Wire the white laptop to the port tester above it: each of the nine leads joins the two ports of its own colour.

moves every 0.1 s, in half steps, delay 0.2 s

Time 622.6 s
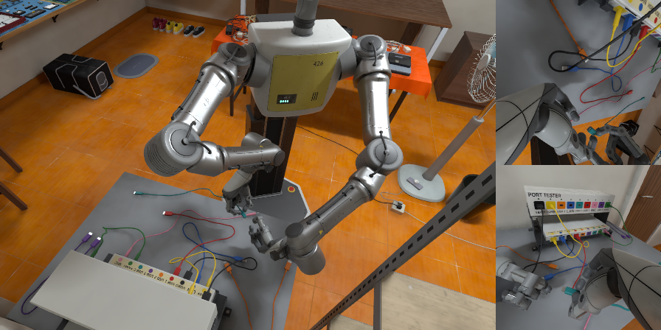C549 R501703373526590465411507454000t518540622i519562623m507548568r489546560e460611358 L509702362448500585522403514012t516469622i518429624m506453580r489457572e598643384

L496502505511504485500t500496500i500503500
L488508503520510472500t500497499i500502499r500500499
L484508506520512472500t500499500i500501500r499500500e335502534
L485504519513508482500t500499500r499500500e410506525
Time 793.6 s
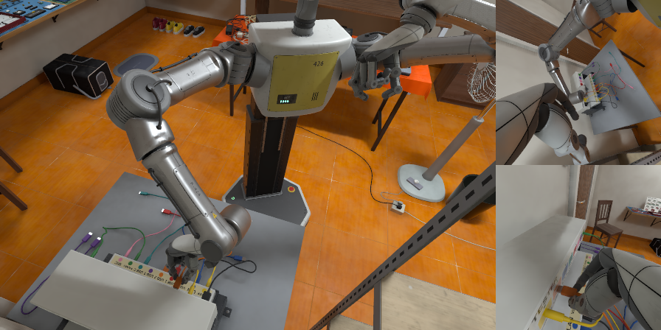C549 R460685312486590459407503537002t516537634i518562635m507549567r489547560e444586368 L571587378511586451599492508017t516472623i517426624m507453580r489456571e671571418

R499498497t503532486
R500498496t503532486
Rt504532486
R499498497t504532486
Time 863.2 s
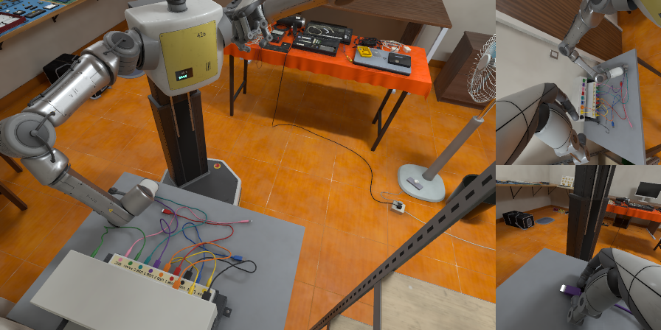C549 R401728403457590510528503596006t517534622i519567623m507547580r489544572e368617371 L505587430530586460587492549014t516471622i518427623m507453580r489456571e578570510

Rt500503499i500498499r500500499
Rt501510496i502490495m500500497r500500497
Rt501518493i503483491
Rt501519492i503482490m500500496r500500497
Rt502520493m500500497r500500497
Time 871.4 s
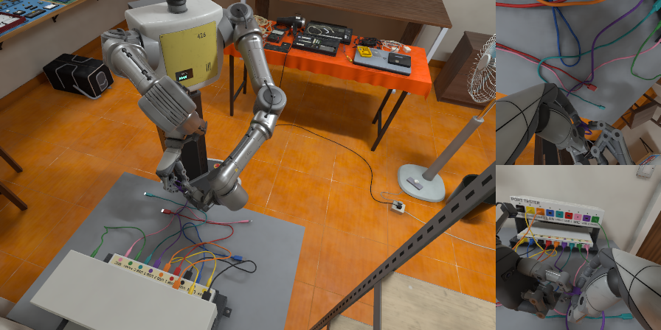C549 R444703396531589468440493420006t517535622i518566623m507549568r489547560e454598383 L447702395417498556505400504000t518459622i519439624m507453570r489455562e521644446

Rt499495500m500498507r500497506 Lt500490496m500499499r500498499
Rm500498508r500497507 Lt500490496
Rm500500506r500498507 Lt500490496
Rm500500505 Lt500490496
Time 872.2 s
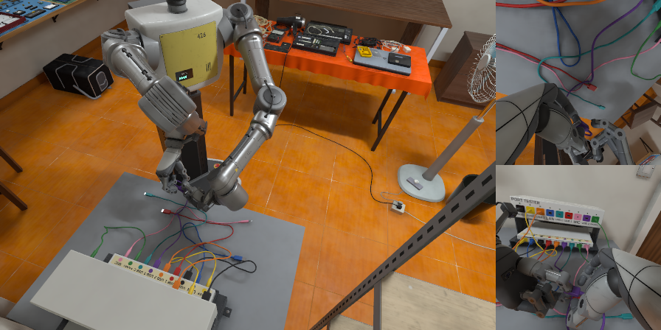C549 R444703396531589468440493420014t516530622i518572623m507547579r489543571e454598383 L447702395417498556505400504000t518459622i519439624m507452568r489453560e521644446

Lt500490497
Lt500490497
Lt500490497
Lt500490496
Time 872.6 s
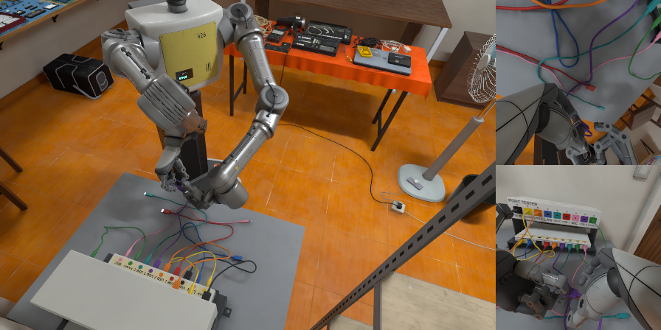C549 R443701396531589468439493421014t516530622i518572623m507547580r489543571e453597383 L447702395417500556506401508000t518460622i519440624m507452568r489453560e523644447

Lt500490496
R500498504 Lt500490496
Lt500490496
Lt500490497
Lt500490497
Lt500490496
Lt500490496
Rt500499501i500501502 Lt500490496
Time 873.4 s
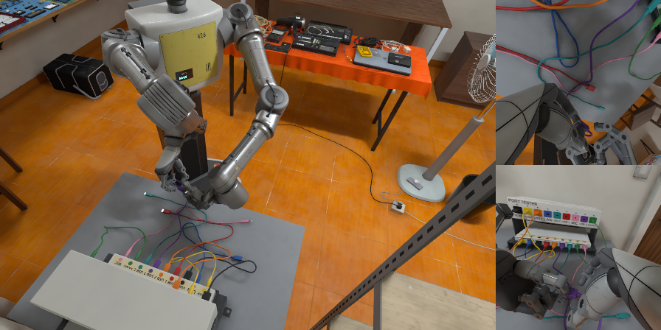C549 R443701396531590468439493421014t516530622i518572623m507547580r489543571e453597383 L447702395417500556506401508000t518460622i519440624m507452568r489453560e523644447

Rt498493507i498510508 Lt500490496
Rt495479512i498524512 Lt500490496
Rt494468510i499529509 Lt500490496
Rt495471503i501523502 Lt500490497
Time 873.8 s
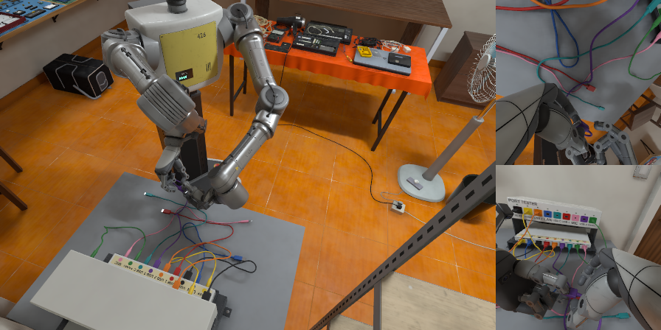C549 R443701396531590468439493421018t516527624i517576627m507547580r489543571e453597383 L447702395417500556506401508000t518460622i519440624m507452568r489453560e523644447

Ri501514498 Lt500490497
Rt499492498 Lt500490496
Lt500490496i502511494
Lt499490496
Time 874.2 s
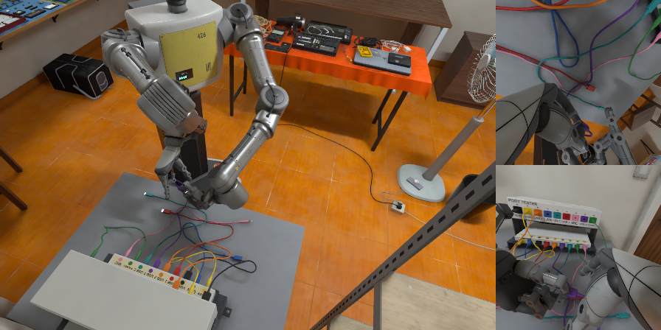C549 R443701396531589468439493421066t509494634i516607636m507547580r489543571e453597383 L447702395417500556506401508000t518460622i519440624m507452568r489453560e523644447

Rt500499500 Lt499490496
Rt501506501i500496501 Lt499490497
R500500504498500499500t502510501i500493501 Lt499490497
Rt502512501i500491501 Lt499490497
Rt502511500i500491500 Lt499490496
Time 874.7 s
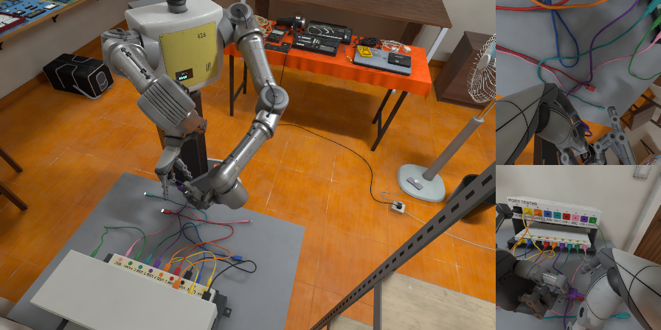C549 R443701396531589468439493421071t509492633i516610635m507547580r489543571e453597383 L447702395417500556506401508000t518460622i519440624m507452568r489453560e523644447

Rt502510500i500490500 Lt499490496
Rt502511500i500490500 Lt499490496
Rt502511500i500490500 Lt499490497
Rt502510500i500490500 Lt499490497
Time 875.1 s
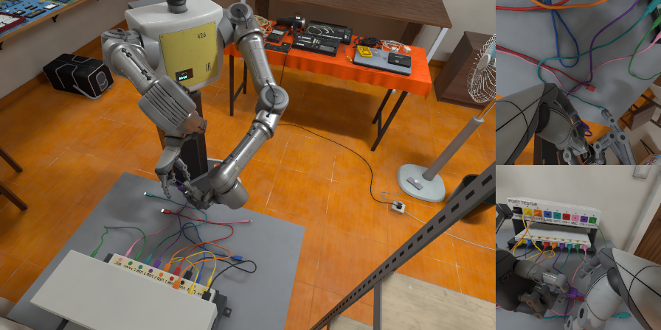C549 R443701396531589467439493421049t511507634i516597636m507547580r489543571e454598383 L447702395417500556506401508000t518460622i519440624m507452568r489453560e523644447

Rt502509500i500489500 Lt499490496
Rt501508500i500489500 Lt499490496
Rt501507500i500489500 Lt499490496
Rt501507500i500494499 Lt499490497
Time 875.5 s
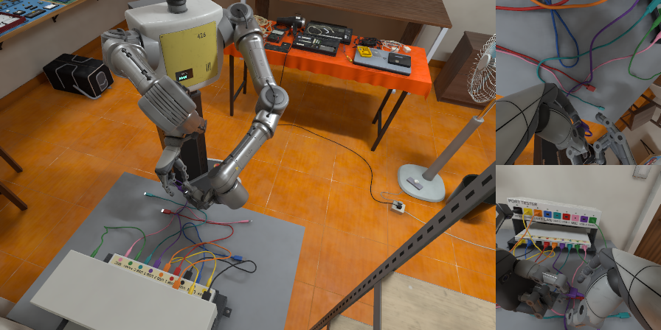C549 R443701397531589467439493421029t513520634i516584636m507547580r489543571e454598383 L447702395417500556506401508000t518460622i519440624m507452568r489453560e523644447

Rt500501500i500495499 Lt499490497
Rt501503500i500497500 Lt499490496
Rt500503499i500496499 Lt499490496
Rt500499500i500501500 Lt499490496
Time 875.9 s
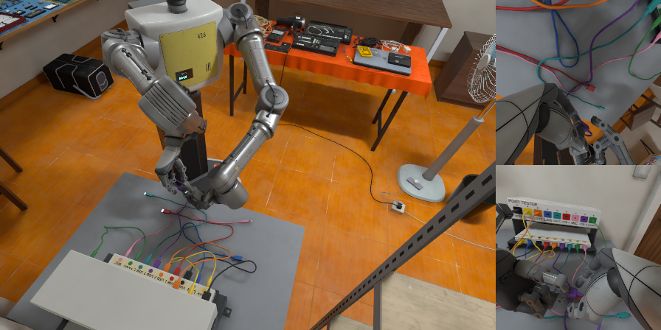C549 R443701397531589467439493421016t515527634i516574635m507547580r489543571e454598383 L447702395417500556506401508000t518460622i519440624m507452568r489453560e523644447

Rt500501500i500498500 Lt499490497
R498498504497502503500t501503501 Lt499490497
R498498504494502504500i500497500 Lt499490496
Rt501504500i500496500 Lt499490496
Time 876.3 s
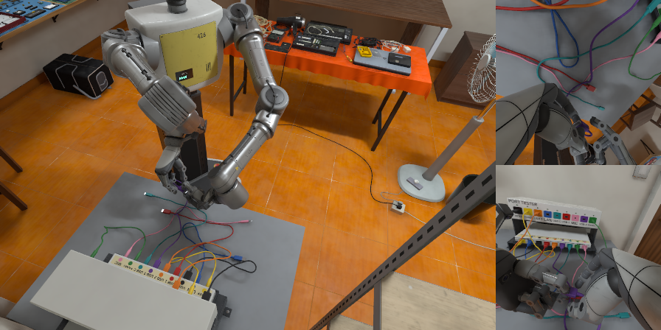C549 R443701396531589467439492421014t515528634i517571635m507547580r489543571e454598383 L447702395417500556506401508000t518460622i519440624m507452568r489453560e523644447

Rt501505500 Lt499490496
Rt501505500i500496500 Lt499490497
Rt501504500i500496500 Lt499490497
Rt500500499i500496500 Lt499490496
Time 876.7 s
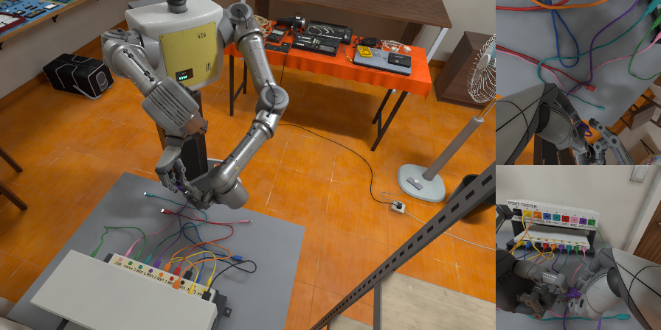C549 R443701397530589465438490422006t516534634i517567635m507547580r489543571e455600383 L447702395417500556506401508000t518460622i519440624m507452568r489453560e523644447

Rt500504499i500497499 Lt499490496
Rt501515495i502488495m500500498r500500498 Lt499490496
Rt503525491i504479491m500500496r500500497 Lt499490497
Rt503529489i505475489r500500497 Lt499490497
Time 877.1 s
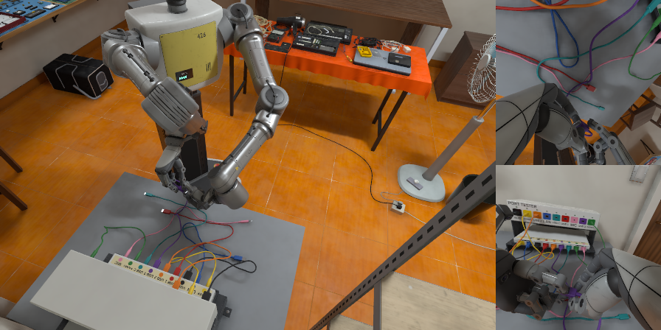C549 R443701397530589465438490422004t516535634i517564635m507547580r489543571e455600383 L447702395417500556506401508000t518460622i519440624m507452568r489453560e523644447

Rt503528489m500500497r500500497 Lt499493497i501508496
Rt503527489m500500497r500500497 Lt500498499i501502499
Rt503527489m500500497r500500497 Lt500501500i500499500
Rt503527489m500500497r500501497
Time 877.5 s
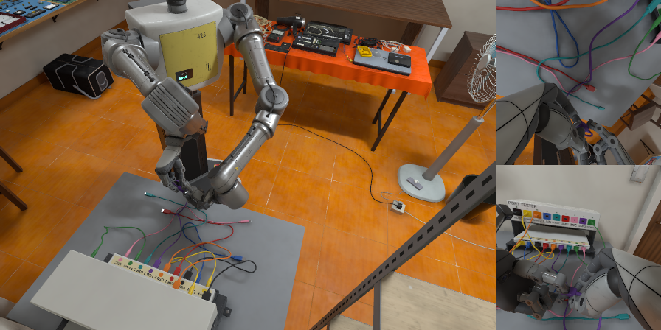C549 R443701397530589465438490422001t516537634i517563635m507547576r489544567e455600383 L447702395417500556506401508000t518460622i519440624m507452568r489453560e523644447

Rt503527489m500500497r500501497 Lt500501500i500499500
Rt503527489m500500497r500501497 Lt500501500
Rt503527489m500500497 Lt499503500i499497500
Rt503527489m500500497r500501498 Lt499507500i499492500m500501504r500502503
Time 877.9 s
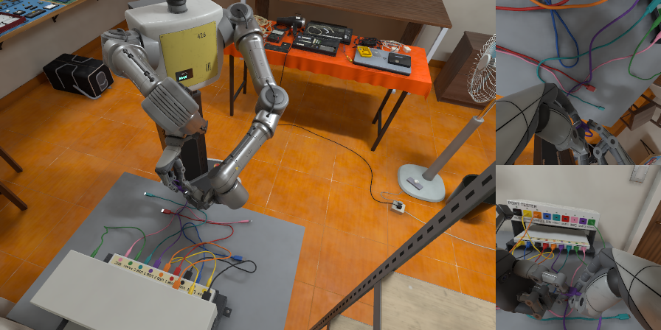C549 R443701397530589465438490422001t516538634i517564635m507547572r489545563e455600383 L447702395417500556506401508001t518462622i519438624m507452568r489453560e523644447

Rt503527489m500501498 Lt498510500i498490499m500501506r500501505
Rt503527489m500501498r500502499 Li499492499m500500506r500501506
Rt503526489 Lm499500507r500501506
Rt503526489 Lt500501500m499500506r500501505
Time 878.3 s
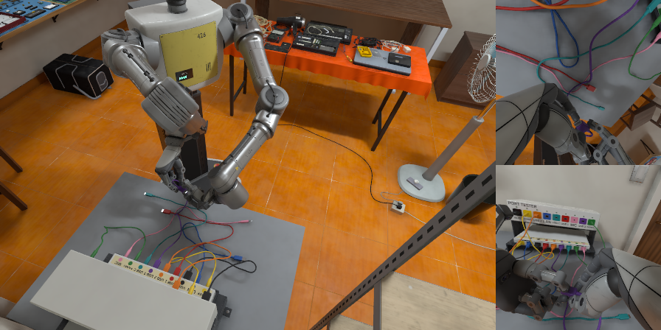C549 R443701396530589465438490422002t516538634i517564635m507548568r489546560e455600383 L447702395417500556506401508013t516470622i518429623m507453573r489454564e523644447

Rt503526489 Lr500502504
Rt503526489 Lm500500502r500501502
Rt503526489 L501498503
Rt502526490 L507498499
Rt502526490 L517498492
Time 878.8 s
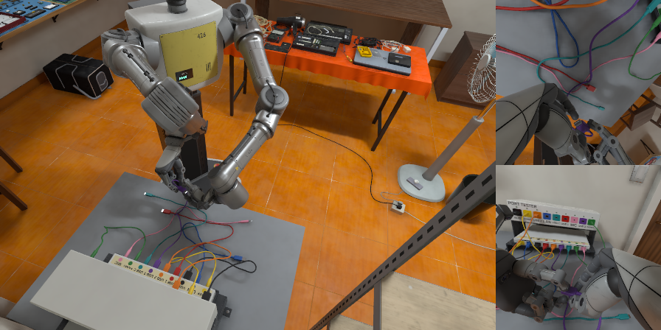C549 R443701396530589465438490422002t517538634i517564635m507548567r489547560e455600383 L447702395417500556506401508016t516472622i517426623m506453579r489457571e523644447

Rt502526489 L526496486
R499496502500502500500t502526489 L535496481
R491492496503512499500t502526489 L538498480
R481484489504524495500t502526489 L535494481497502501500
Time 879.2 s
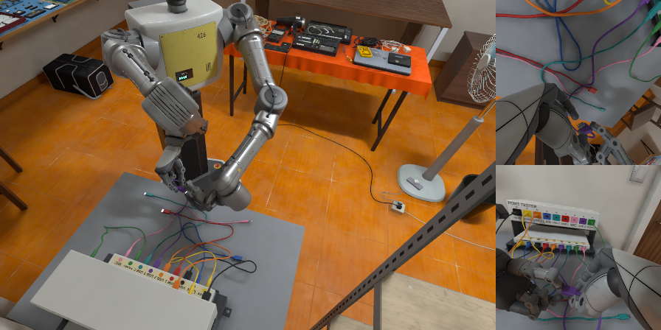C549 R443701397530589465438490422002t516538634i517564635m507548567r489547560e455600383 L450702393417500556506401508016t516472622i517426623m506453580r489457571e522644446

R469476481507534494500t502526489e441452471 L535482485490506498500e486476487
R465472475508542493500t502526489e417444464 L542462491479512493500
R463470470509546491500t502526489e380452454 L561434493466522489500
R462470463507548490500t502526489e359462453 L578412494456530486500
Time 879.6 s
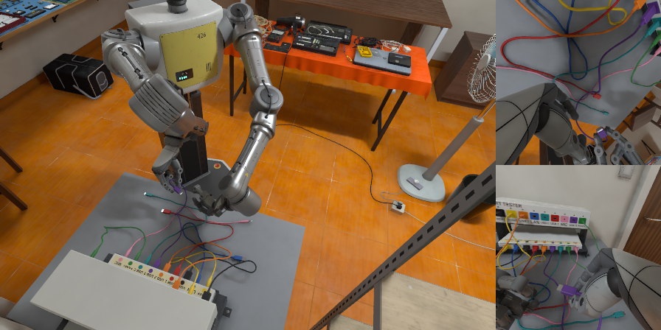C549 R439699394526589463427493432002t517538634i517564635m507548567r489547560e448594380 L457701388418502557506401511016t516472622i517426623m506453580r489457571e518641445

R459472446504550491500t502526489e340472460 L580392504450534484500
R459474426503554493500t502526489e331482471 L574380516447534482500
R458476408502554496500t502526489e342488485 L565372532446536484500
R459478398501552498500t502526489 L553370542446536484500
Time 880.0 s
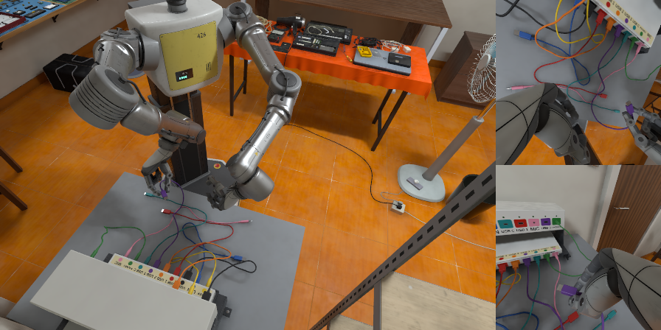C549 R431693385519590460408501460002t517538634i517564635m507548567r489547560e421586371 L472686387431528567501408538016t516472622i517426623m506453580r489457571e534625446

R461480392498550499500t502526489 L543370555448536483500
R464480391498550499500t502526489 L535370562448538483500
R464480391498550499500t502526489 L529370566447544482500
R463482393498548499500t502526489 L526372567447552480500
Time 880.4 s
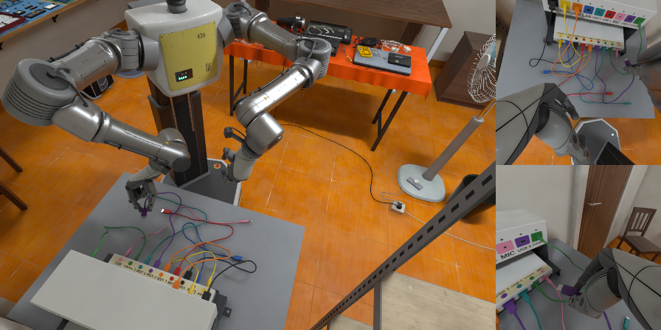C549 R422689364504590457400504498002t517538634i517564635m507548567r489547560e394583370 L485661394454562564504429571016t516472622i517426623m506453580r489457571e554603458

R466484401497540501500t502526489 L525372566447560476500
R470488412497530501500t502526489 L524372568449566472500e530424569
R477492435t502526489 L525374571450568470500e528430574
R486494458498504499500t502526489 L527374572448568470500e529442581
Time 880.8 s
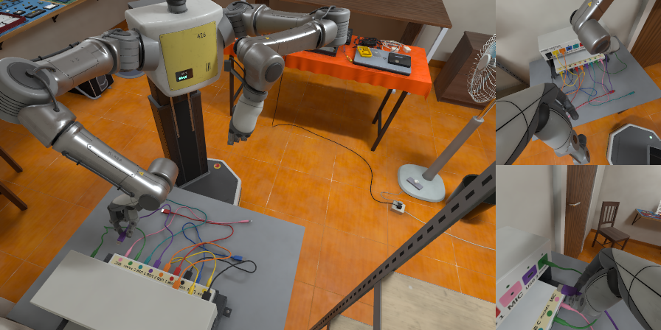C549 R414686341489590458405503531002t517538634i517564635m507548567r489547560e385584370 L492636406486589544524460588016t516472622i517426623m506453580r489457571e566585473

R495496482t502526489 L529376575448568470500
R499496497t502526489 L530380573449568472500
Rt502526489 L530388569453564474500
Rt502526489 L527402561458556476500
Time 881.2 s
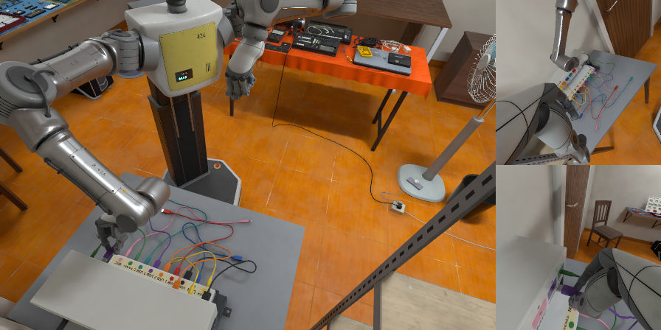C549 R410685331487590459408504538002t517538634i517564635m507548567r489547560e384586370 L499610419520598505559484579016t516472622i517426623m506453580r489457571e572572491

Rt502526489 L521426545469542481500
Rt502526489 L513454528482528487500
Rt502526489 L508478512492514494500
Rt502526489
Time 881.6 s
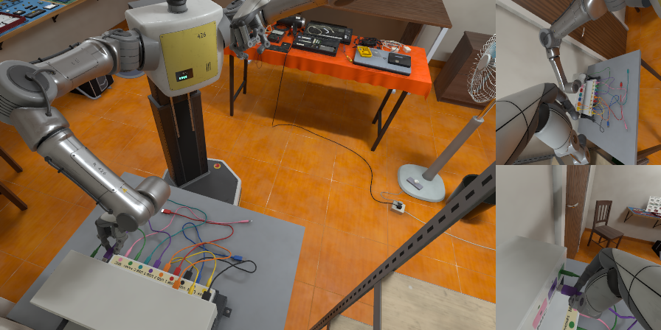C549 R410685331487590458407504538002t517538634i517564635m507548567r489547560e384586370 L505590430530588464584493554016t516472622i517426623m506453580r489457571e578569509

Rt502526489
Rt502526489i505474488
Rt502526489
Rt502526489
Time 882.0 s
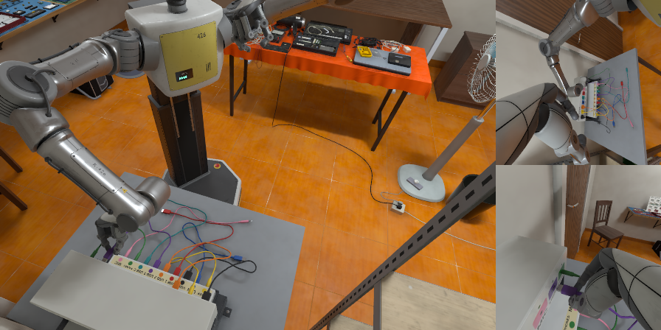C549 R410685331487590458407504537002t517538634i517564635m507548567r489547560e384586370 L506587430530586459587492549016t516472622i517426623m506453580r489457571e578570511

Rt502526489
Rt502526489 L498500504
Rt502526489
Rt502526489
Rt502526489
Rt502526489
R500500500t502526489
R501502498t502526489
R500502496497500501500t502526489
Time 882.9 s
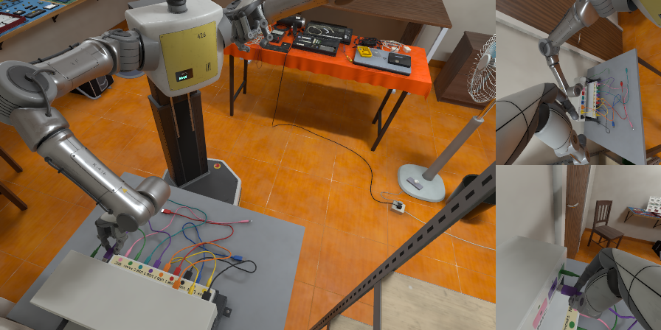C549 R410685331487590458407504537002t517538634i517564635m507548567r489547560e384586370 L505587431530586460587492549016t516472622i517426623m506453580r489457571e578570511

R500500496t502526489
R499500497t502526489
Rt502526489
Rt501526489
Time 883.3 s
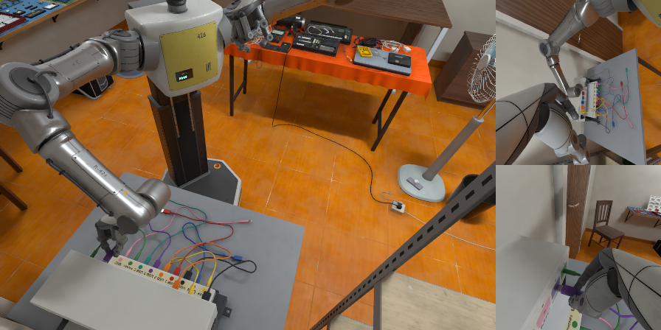C549 R410686329486589457407504537002t517538634i517564635m507548567r489547560e385586370 L505587430530586460587492549016t516472622i517426623m506453580r489457571e578570511

Rt501526489
Rt501526489
Rt501526489
R500496500t501526489
Rt501526489
R498498499t501526489
R498498499t501526489
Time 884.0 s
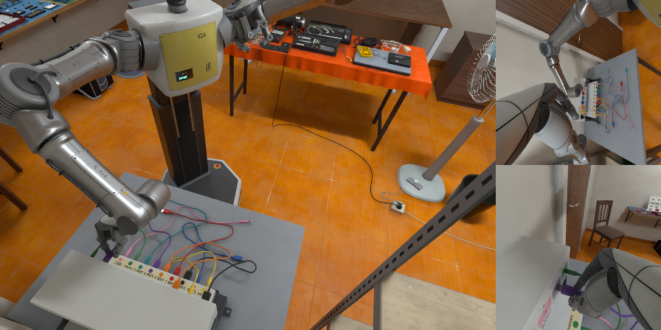C549 R410686329486589457407504537002t517538634i517564635m507548567r489547560e385586370 L505587431530586460587492549016t516472622i517426623m506453580r489457571e578570511

R498498499t501526489
R498496499t501526489
R497496497t501526489
Rt501526489
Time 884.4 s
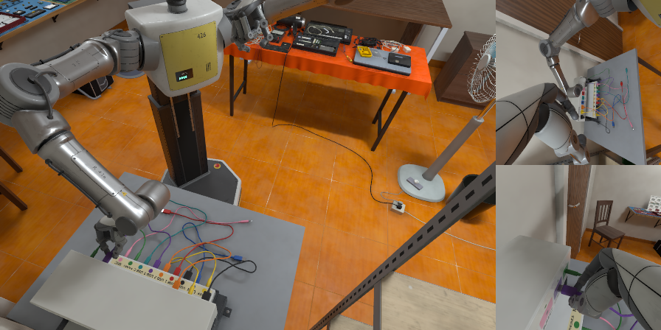C549 R410686328486589457407504537002t517538634i517564635m507548567r489547560e385587370 L505587431530586460587492549016t516472622i517426623m506453580r489457571e578570511

Rt501525489
Rt501525489
Rt501526489
Rt501526490
Rt504537481i508463479
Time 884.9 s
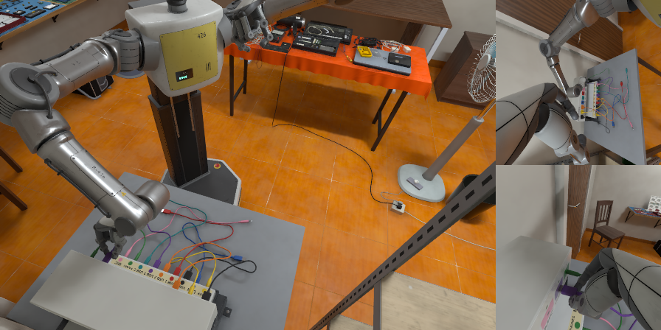C549 R410686328486589457407504537002t517538634i517564635m507548567r489547560e385587370 L505587431530586459587492549016t516472622i517426623m506453580r489457571e578570511

R498500499t504540479i508461477
R497500497t504541478i508460476
R497500497t504541478i509460476
R496500494t504540478
R497498492t504540478e512502497
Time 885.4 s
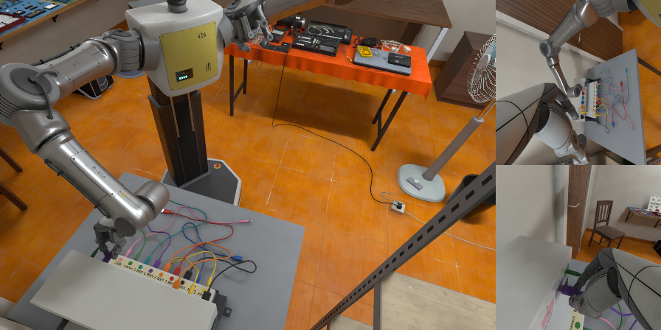C549 R410686328486589457407504537001t517539633i517564635m507548567r489547560e385587370 L505587431530586459587492549016t516472622i517426623m506453580r489457571e578570511

R495498491t504540478e512498499
R495498491t504540478i509459475e510500498
R494500489t504540479e505506498
Rt504540479
